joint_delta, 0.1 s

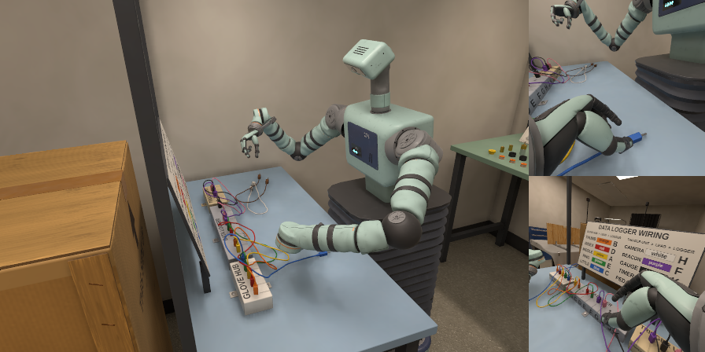R joints 22 43 17 123 110 -97 56, 440 -240 1059, 0 64 -77, 95 25 21, 14, tips 12 21 105, 13 58 106, 5 37 62. L joints 56 57 -65 93 153 -91 -16, 353 159 867, -66 -1 -75, -2 100 0, 14, tips 13 -21 105, 13 -58 105, 5 -36 62. Torso joints 249. Base. Camera 767 1021 1535, -26 -88 -40, -95 30 -5

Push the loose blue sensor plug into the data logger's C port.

R500500500500500500500499t500500500i500500500m500500500 L473497497514472519485501t500500500i500500500m500500500 B500500500
